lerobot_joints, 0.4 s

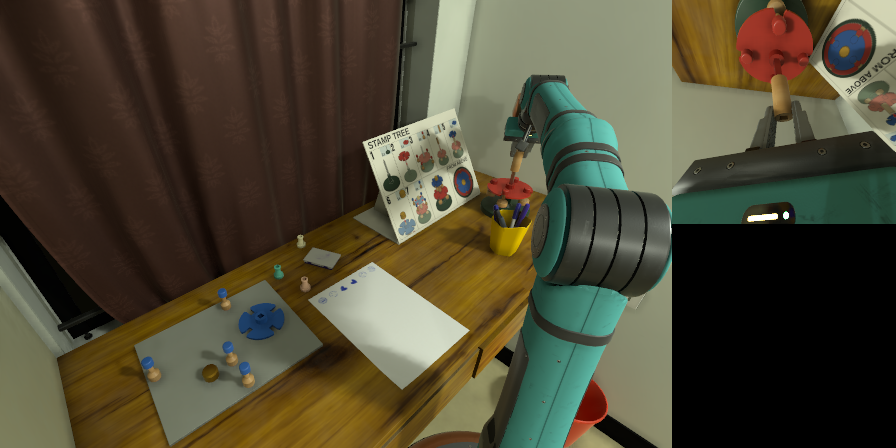R joints 71 4 87 0 57 1, 303 -719 196, 16 -49 -86, 95 31 0, 22. Camera 119 359 617, 52 -64 -56, -79 -61 -4
{"j1.pos": 71.3, "j2.pos": 4.5, "j3.pos": 87.0, "j4.pos": -0.3, "j5.pos": 57.4, "j6.pos": 0.7, "grip.pos": 20}

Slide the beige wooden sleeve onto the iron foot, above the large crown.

{"j1.pos": 71.2, "j2.pos": 4.4, "j3.pos": 89.7, "j4.pos": -0.3, "j5.pos": 54.8, "j6.pos": 0.7, "grip.pos": 0}
